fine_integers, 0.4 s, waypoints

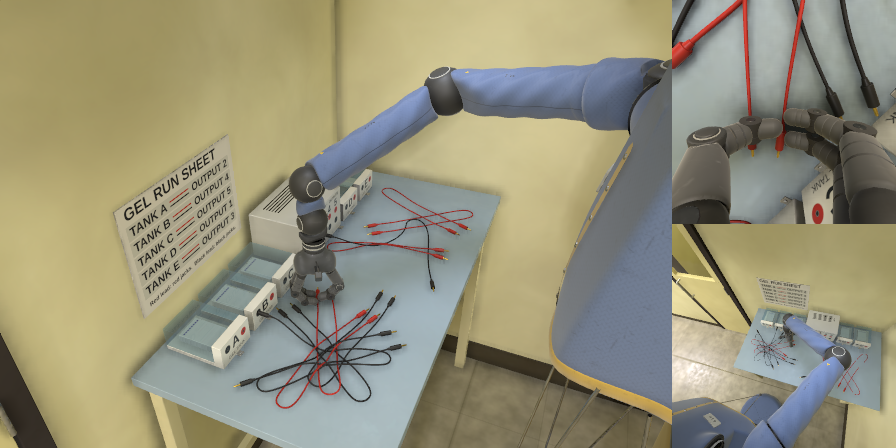R 777 -106 5, 0 -1 -100, 81 59 0, 1, tips 0 -13 159, 15 9 160, -15 12 160. Base. Camera 136 843 1016, 43 -71 -55, -86 -51 -2
77675,-10573,533,14246,27984,-87,99,0,-1327,15885,1517,881,16030,-1517,1162,16023,0,0,0

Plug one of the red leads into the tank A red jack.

77595,-10628,748,14226,27995,-29,0,0,-820,15586,1517,655,15820,-1517,557,15808,3,6,0
